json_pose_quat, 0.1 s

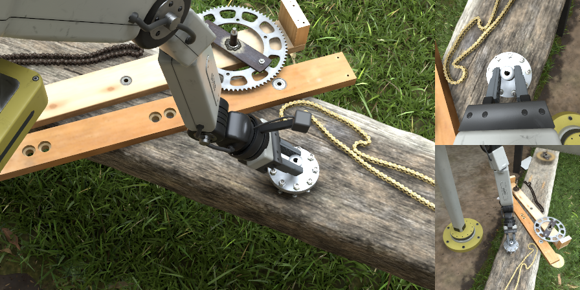R 506 -241 504, 33 -66 -67, -90 -44 0, 21. Camera -75 -325 1468, 49 18 -85, 40 -92 4
{"arm": {"position": [0.506, -0.241, 0.504], "rotation": [0.213, 0.777, -0.482, 0.344], "gripper": 0.021}}

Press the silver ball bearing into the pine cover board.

{"arm": {"position": [0.496, -0.226, 0.505], "rotation": [0.226, 0.757, -0.512, 0.336], "gripper": 0.000}}
